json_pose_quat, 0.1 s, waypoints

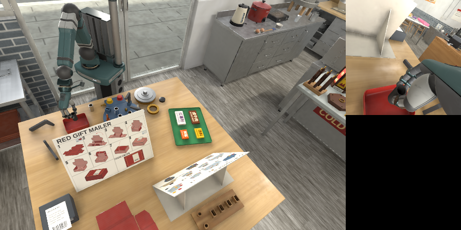R 531 278 104, -4 23 -97, 98 18 0, 19, tips 16 28 125, 24 62 126, 6 62 126. Base. Camera 980 984 1007, -63 -17 -76, -41 90 13
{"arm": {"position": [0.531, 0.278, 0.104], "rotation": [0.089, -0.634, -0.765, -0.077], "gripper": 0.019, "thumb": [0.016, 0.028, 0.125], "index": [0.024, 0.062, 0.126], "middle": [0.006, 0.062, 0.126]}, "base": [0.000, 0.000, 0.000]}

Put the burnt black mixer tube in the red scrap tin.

{"arm": {"position": [0.532, 0.276, 0.104], "rotation": [0.089, -0.633, -0.765, -0.078], "gripper": 0.005, "thumb": [0.016, 0.041, 0.122], "index": [0.023, 0.055, 0.124], "middle": [0.006, 0.058, 0.124]}, "base": [0.000, 0.000, 0.001]}
